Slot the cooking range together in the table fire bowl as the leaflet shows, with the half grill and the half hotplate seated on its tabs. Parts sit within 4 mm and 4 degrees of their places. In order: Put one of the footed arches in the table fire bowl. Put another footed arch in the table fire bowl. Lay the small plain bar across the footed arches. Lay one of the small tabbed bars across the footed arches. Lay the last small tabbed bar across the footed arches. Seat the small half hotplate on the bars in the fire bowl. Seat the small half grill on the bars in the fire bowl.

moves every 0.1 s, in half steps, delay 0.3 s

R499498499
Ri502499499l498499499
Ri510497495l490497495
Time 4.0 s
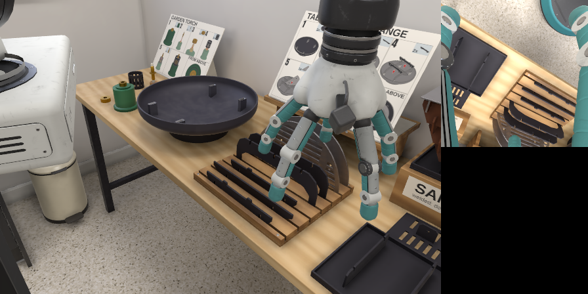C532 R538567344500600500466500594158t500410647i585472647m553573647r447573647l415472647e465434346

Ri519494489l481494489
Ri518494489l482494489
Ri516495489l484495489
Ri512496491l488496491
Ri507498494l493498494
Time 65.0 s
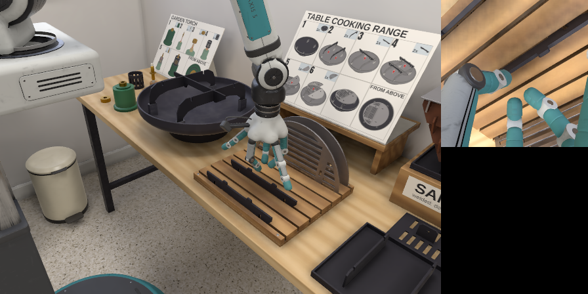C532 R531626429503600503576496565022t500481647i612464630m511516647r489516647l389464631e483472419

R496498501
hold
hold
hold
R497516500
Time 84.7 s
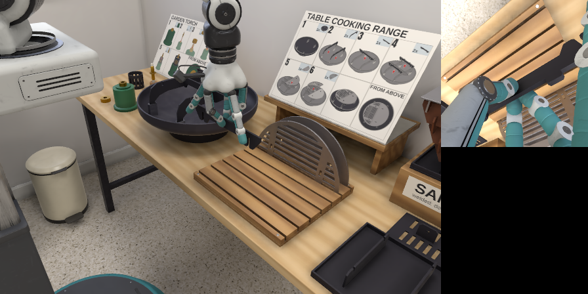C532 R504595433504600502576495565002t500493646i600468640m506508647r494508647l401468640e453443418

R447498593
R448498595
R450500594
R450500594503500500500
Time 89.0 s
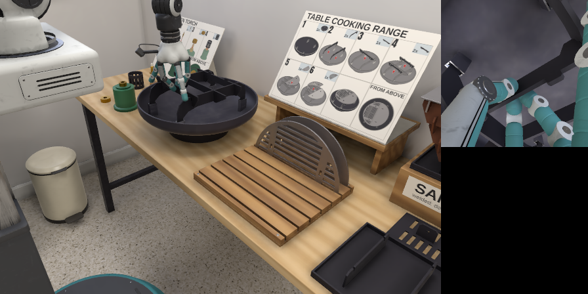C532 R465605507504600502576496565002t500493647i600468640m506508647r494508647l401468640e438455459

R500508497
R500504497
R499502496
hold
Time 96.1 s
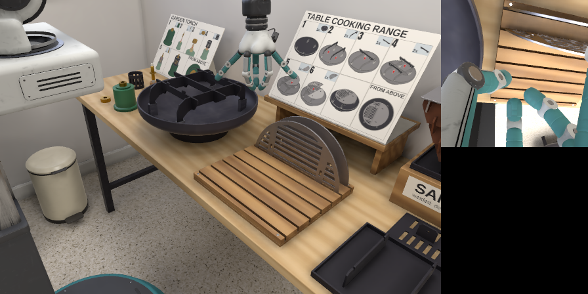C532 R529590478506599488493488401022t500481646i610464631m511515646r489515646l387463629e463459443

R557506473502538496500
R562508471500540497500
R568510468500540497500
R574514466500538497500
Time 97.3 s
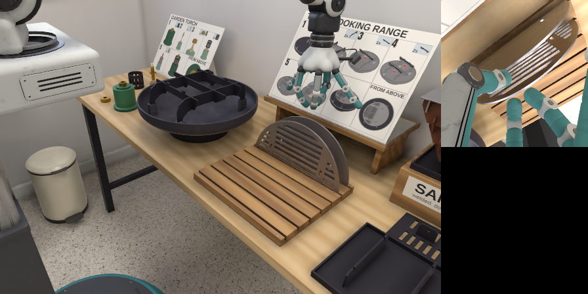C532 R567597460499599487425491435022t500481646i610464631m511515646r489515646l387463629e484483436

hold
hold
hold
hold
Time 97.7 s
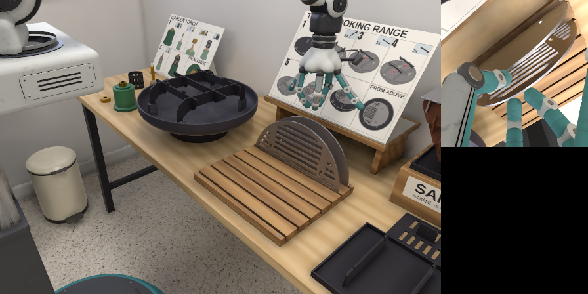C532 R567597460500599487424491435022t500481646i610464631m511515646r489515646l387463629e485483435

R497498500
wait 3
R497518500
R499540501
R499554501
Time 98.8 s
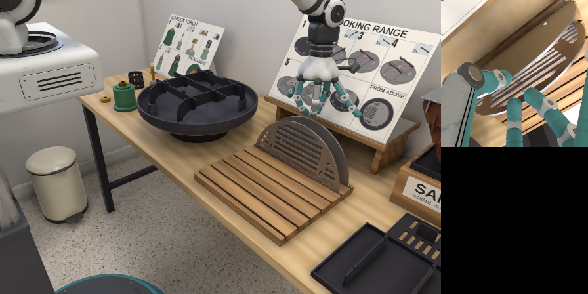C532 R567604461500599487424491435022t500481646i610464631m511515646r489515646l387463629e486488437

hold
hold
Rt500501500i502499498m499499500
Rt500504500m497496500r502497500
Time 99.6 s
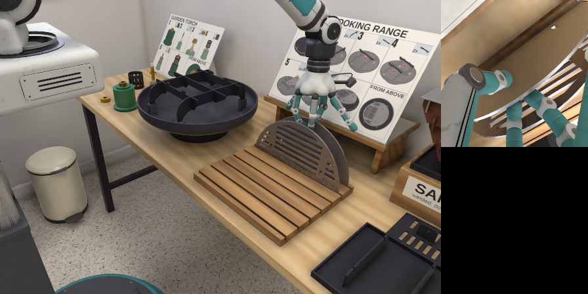C532 R566613461500599487424491435020t500482646i610464632m511514647r489515646l387463629e488493437

Rt500504500m497496500r503497500
Rt500504500m497496500r503496500
Rt500504500m496495501r503496500
Rt500499500m499500499r503496500
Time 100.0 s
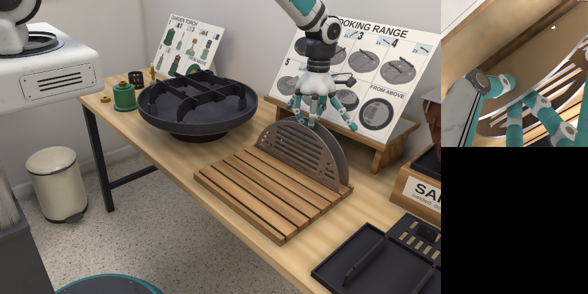C532 R566613461500599487424491435009t500488646i611464631m507509647r492511646l387463629e488493437

Rt500499500r505494501
Rt500502499m497498498r505494501
Rt500512494i501500499m491489494r507492493l503501503
Rt500521487i498501502m486482488r512485484l505502505
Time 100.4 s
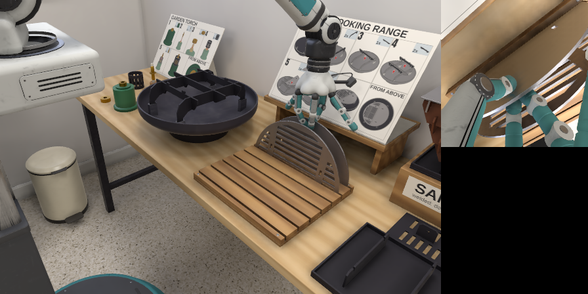C532 R566612461500599487424491435005t500489647i611464631m506508648r493508648l387463629e488493437

Rt500527480i495502504m482478481r516481478l506502505
Ri493502505r515482481l506502505
Ri493502505m482478483l506502505
Rt500525482i494502504l506502505
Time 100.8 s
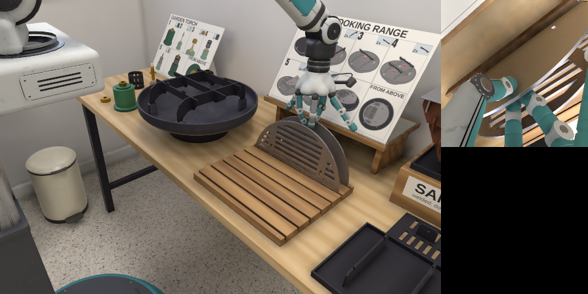C532 R566613461500599487424491435001t500491646i609465633m505505648r494506648l390464632e488493437

Ri494502504l506502504
R497494500i493502504m483477481r515482483l506502504
R499478499t500526481i493502504r515483484l506502504
R500458500i493502504m482477480l507502504
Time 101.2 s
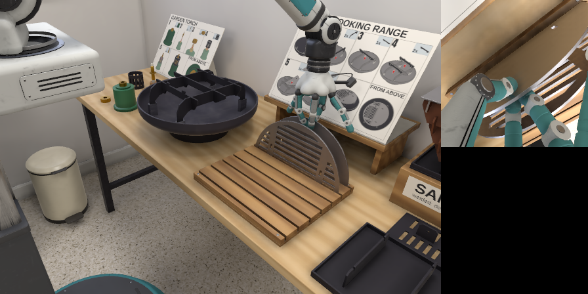C532 R566613461500599487424491435000t500491646i601467639m505505649r494505647l397467638e488493437

R501430501i493502503
R499402501
R499386499r514484485l503501502
R497380500
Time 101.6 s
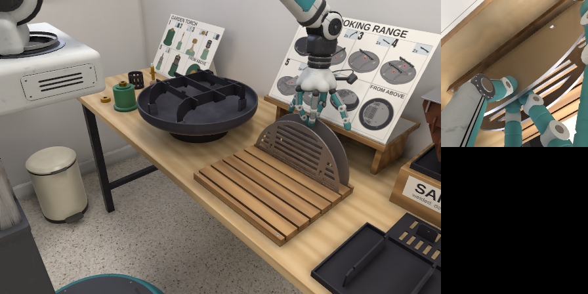C532 R566608461499599487424491435000t500491647i593470643m505505649r494505646l405469642e487491437

R490382501500498500500
R478384506500494500500
R455396516500486500500m482476479l500500499
R431414525500480500500
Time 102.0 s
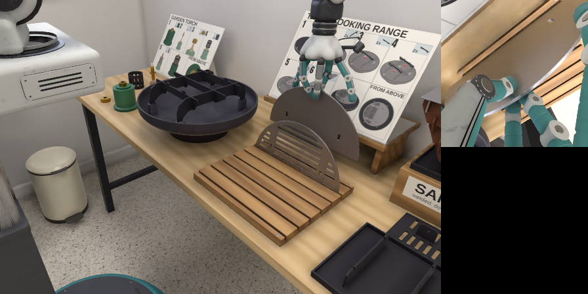C532 R566586461500599487424492435000t500491647i589471645m505505649r494505646l408470644e482478435

R408440532500474500500
R398460536501468501500r514484486l502501501
R396474540500466503500
R401480543500464500500i500500501m482475478r513485486
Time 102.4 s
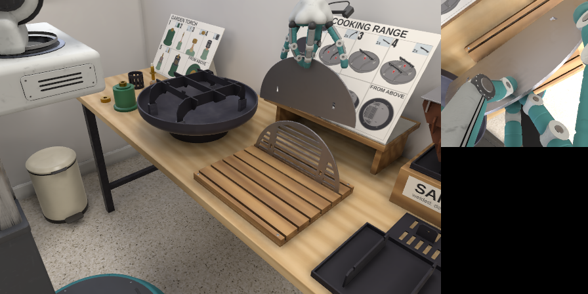C532 R558569464502599487431492428000t500491647i589471645m505505649r494505646l409470644e472463434

R413486546500462500500
R425488546501462501500
R434490546501462501500
R438490545501462501500
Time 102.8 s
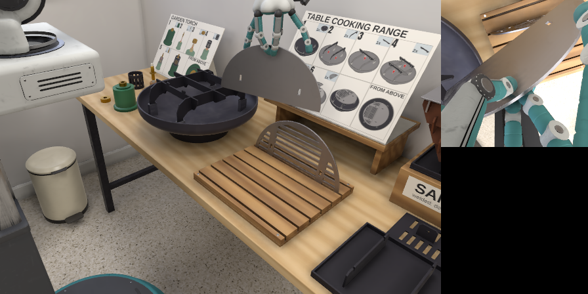C532 R534564475506599488454492412000t500491647i590471645m505505649r494505647l411471645e457450435

R438490545501460501500
R438490545503460500500m482474477r513485487
R439492546503462500500
R441492548503462500500
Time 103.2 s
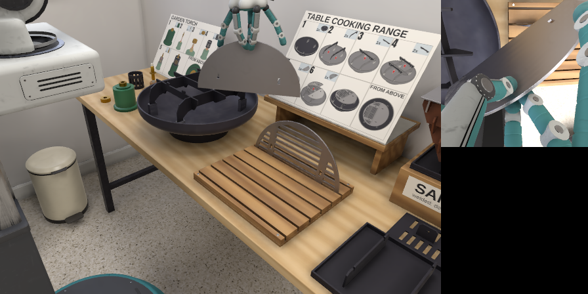C532 R520563485508599490481492402000t500491647i589471645m505505649r494505646l411471645e449446437

R441494548500462500500
R442492549500462500500
R442494549501462501500t499526481m481474476r513486488
R443494551503462500500
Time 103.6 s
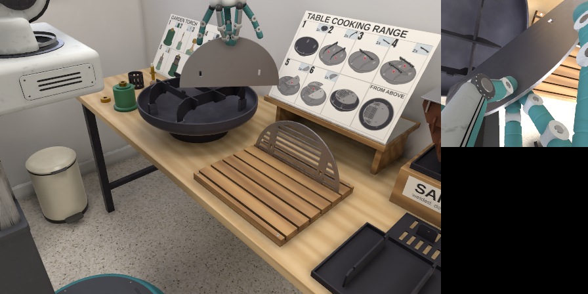C532 R509563495510599494507493401000t500491647i589471645m505505649r494505647l411471645e442444439

R443494551503462500500
R443494551503462500500t499526481r515482483
R446494548501464501500
R454494541501468501500
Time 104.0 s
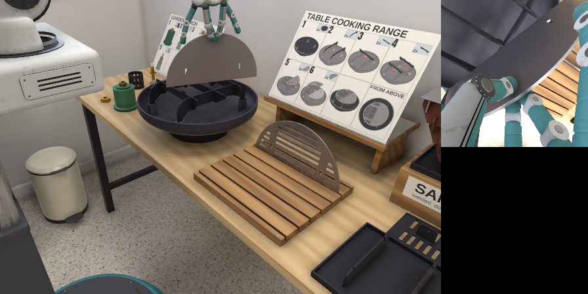C532 R497564507512599497535493407000t500491647i589471645m505505649r494505647l411471645e438443442

R467504529501478501500
R479512516503486500500
R491508505
R499496499500498500500t499526481m481473475
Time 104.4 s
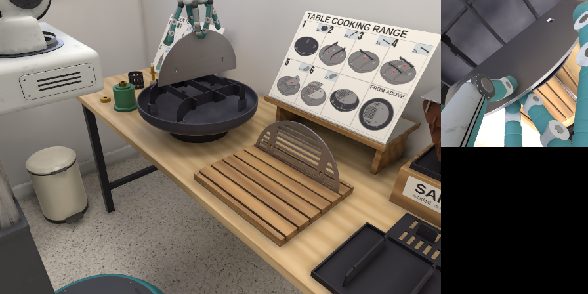C532 R485565519512599501560493421000t500491647i589471645m505504649r494505646l411471645e434444446

hold
R499490496
hold
hold
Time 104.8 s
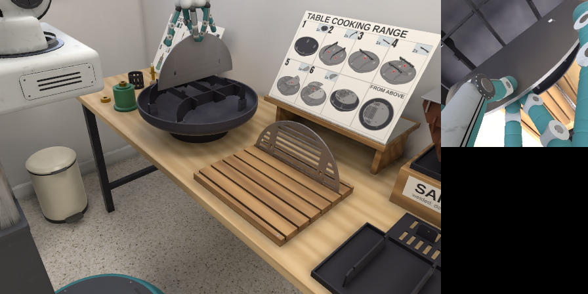C532 R483568521512599501564493423000t500491647i589471645m505504649r494505646l411471645e434445448

Rt499526481r514483484
R500490494
hold
hold
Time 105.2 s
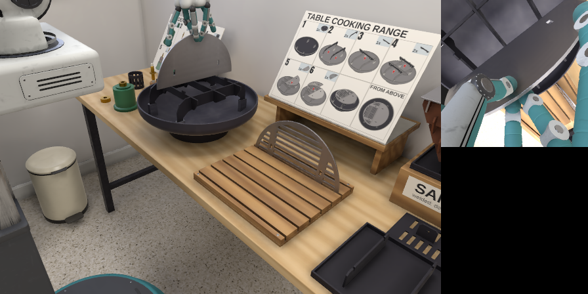C532 R483568521512599501564493423000t500491647i589471645m505504649r494505646l411471645e434445448

hold
R499498499
R499504499500498503500
R500506497t499526481m481472474r513483485
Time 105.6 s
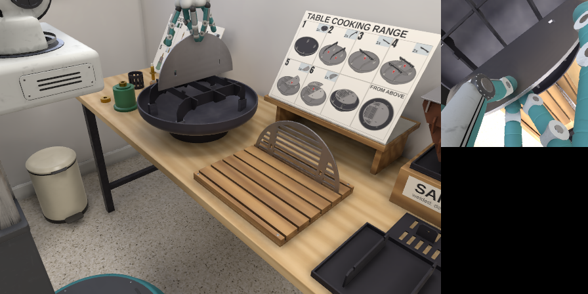C532 R483568520512599501564493423000t500491647i589471645m505504649r494505646l411471645e434445448

R502504496
R503500492504500502500
R506496486507500505500t499525482
R514498480511500509500
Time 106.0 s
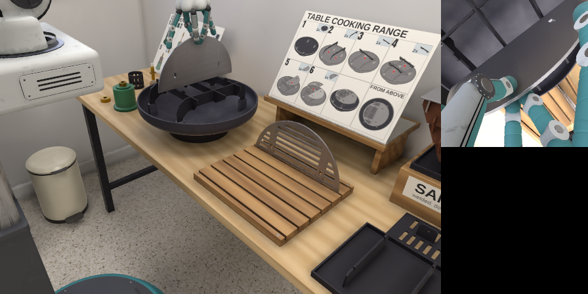C532 R483570521511599501565494424000t500491647i589471645m505504649r494505646l411471645e435446449

R520500471515500514500
R525504464519500518500
R529512460522500521500
R532516458523502522500
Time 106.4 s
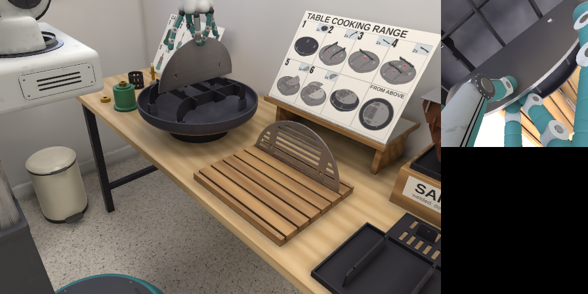C532 R485571518506600507565502424000t500491647i589471645m505504649r494505646l411471645e436445447

R533520456526502523500
R531522459526500523500
R529526460526500523500
R529528463526500523500t499525482m481471473r512483486
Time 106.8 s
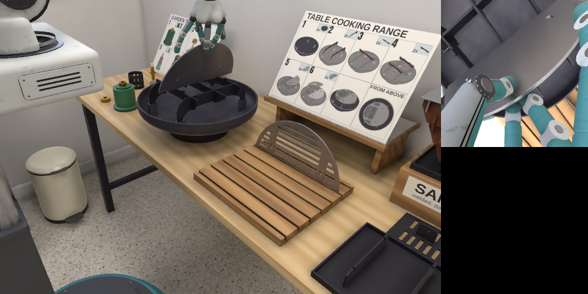C532 R491573511491597524562524425000t500491647i589471645m505504649r494505646l411471645e442445441

R527530465526500523500
R524534467526500523500
R524536470526500523500
R521540473526500523500
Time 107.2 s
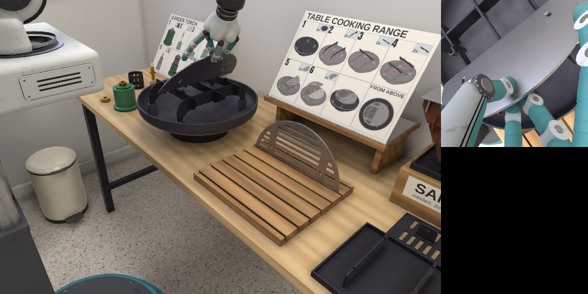C532 R498579503476588542556548432000t500491647i589471645m505504649r494505647l411471645e453449438

R520542474524500521500
R517542477524502521500t499524483r512482485
R514540482523502520500
R511532485519500515500
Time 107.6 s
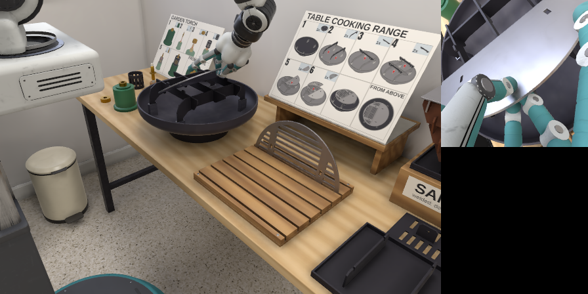C532 R502587499464575556547566442000t500491647i589471646m505504649r494505647l411471645e468460435

R506524489515500511500
R502512493508500506500
Rt499523483m481470472
hold
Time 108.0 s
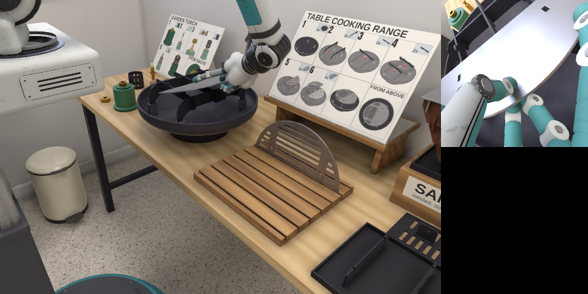C532 R505596495454557568536582456000t500491647i589471646m504505649r494506647l411471645e480474433

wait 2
Rt499523484m481469471
R500496500
hold
Rt499523484
Rt499522484
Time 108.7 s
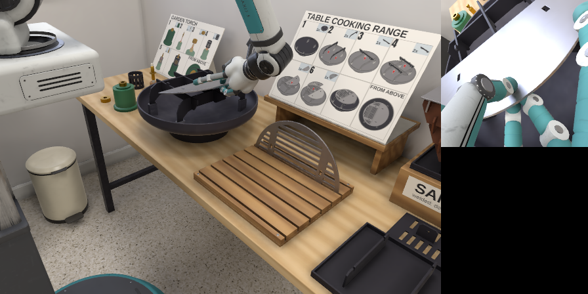C532 R505597495453554569534584457000t500492646i589471646m504505649r494506647l411471645e483477432

Rt499522484
Rt499522485
Rt499522485r511481485
R500498497501500501500t499522485
R502504496504500504500t499522485
R503510495505500506500t499522485
R503512495508500506500t499522485
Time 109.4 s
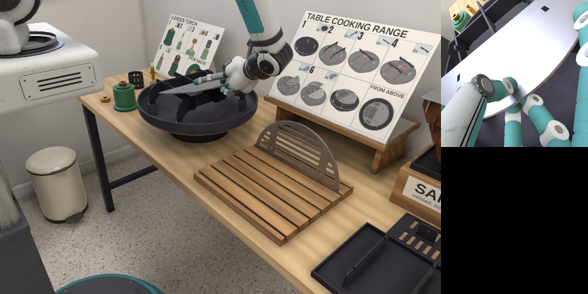C532 R505597495453554569534584458000t500491646i589471646m504505649r494506647l411471645e483477432

R502512496510502508500t499522485
R500512494510502508500t499522485m481469470
R500510494508500506500t499522485
Rt499522485
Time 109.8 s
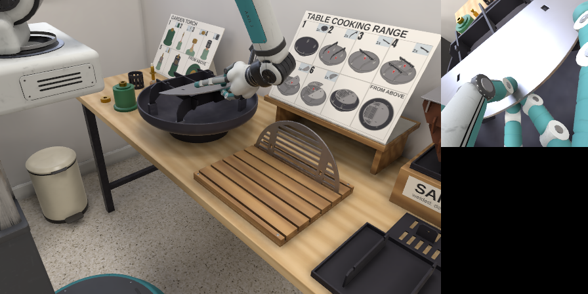C532 R506600495450549572530587462000t500491646i589471646m504505649r494506647l411471645e485482432

Rt499522485m481468470
Rt499522485
Rt498522485
R499498499t499514492m488479484r507488492
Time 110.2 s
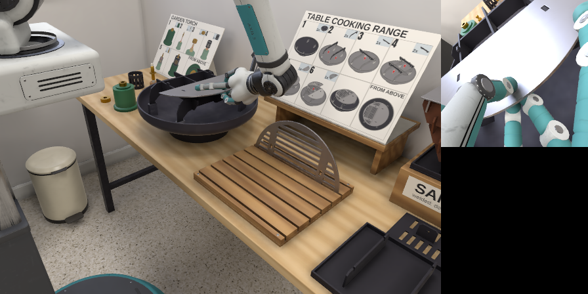C532 R506602494448543574527590466000t500491646i589471646m504505649r494506647l411471645e488487431

Rt500502499m498496498r501498499
Rt500499500m500501499r500501500
Rm501501498r500500499
Rt500499500r500499499
R499498499t500498500r499499499
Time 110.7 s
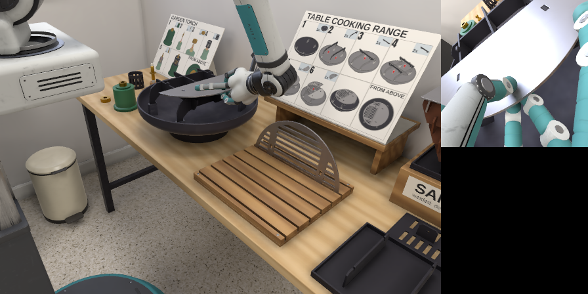C532 R506602494449543574527590466002t500491647i589471646m505507650r493507648l411471645e488487431

Rt500496500m502501498r497501499
Rt500492500i511497494m505506497r496504498l489496494
Rt500490500i513496492m508510497r494508498l487496492
Rt500492500i513496492m508509496r494508497l487496492
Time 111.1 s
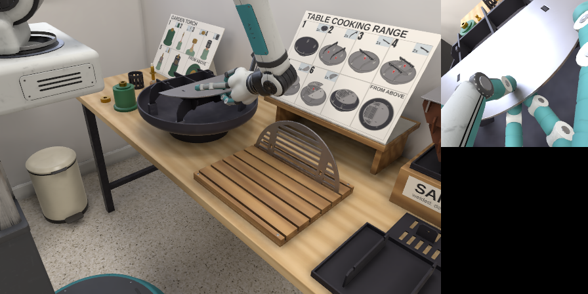C532 R506602494449544574527590466006t500490647i589471646m507509649r493509648l411471645e488487431

Rt500496500i512496491m506505496r495505497l487496491
Ri511496491l488496491
Ri509497492m502498498r499498498
Ri506498495m500495499r500495499l495498496
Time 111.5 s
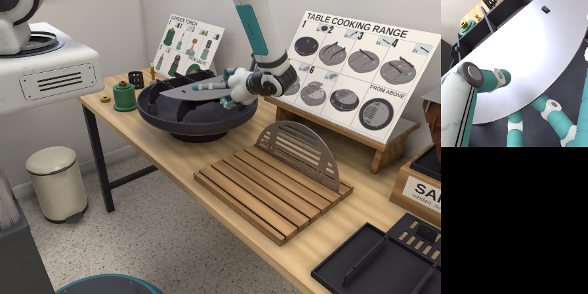C532 R506602494449544574527590466029t500480647i600468639m513520647r487519647l400468639e488487431

R500500497m499493499r501494499
R500502497m498492500r502493500
R500504497m498492500r502493499l499500499
R500506497500500500500m497492500r503493499
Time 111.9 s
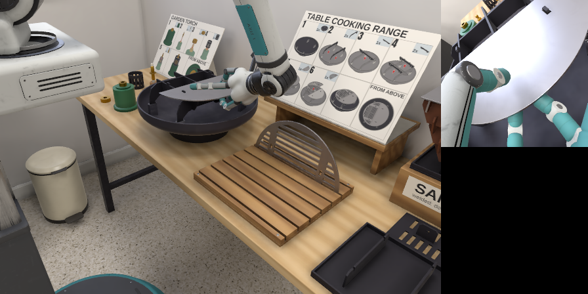C532 R506602494449543574527590466036t500479647i612464630m516524645r485523646l388464630e488487431

R499508499m497493499r503494499
R499508499m497494499l498499498
Rr502497500
Rm499500500r501501501
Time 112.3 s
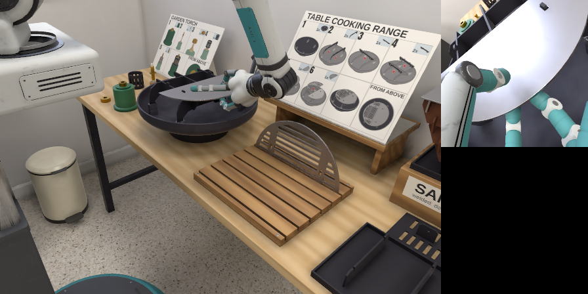C532 R506604494449543574527590466028t500479647i613463629m514517646r486517646l389464631e489489431

Rm500503501r500503501
hold
Rm500503501
R502500493t500502500m499500500r501499500
R514500480t500503499i499500501m498498499r502497499l501500501
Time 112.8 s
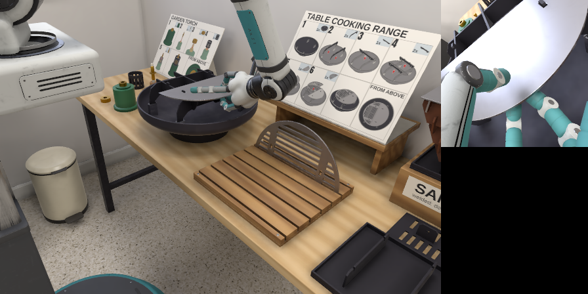C532 R506605494449543574527590466023t500479647i613463629m512514646r488515646l387463629e489490431

R526496469t500501500i501500500m500500501r501500500l501500500
R529492466t500502499m499499499r501499499
R524480470t500505498i498501502m497497498r503496498l501501501
R515456478499502499500t500499500i499500500m500499500r499500500l498500498
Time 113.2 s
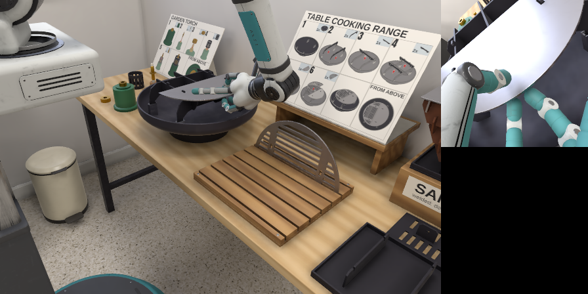C532 R508605492448543574527590466022t500481646i612463630m511515646r489515646l387463629e489490430

R511430485495504497500t500502499i500499500m499498499r501498499l497499497
R508408488493504498500t500497502i503499497m501501502r498502502l497499498
R512408484491508502500t500499501r499501501
R522438480485514511500m501501501l496499496
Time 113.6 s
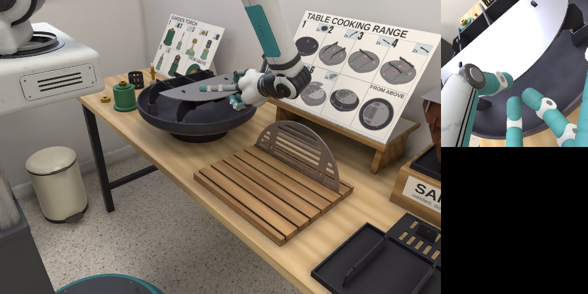C532 R513599486450544574527590465018t500483645i610464632m510514645r490513645l391465633e490488426

R528470477481518517500
R529490479476520519500
R529496479474522516500
R527496479474524513500
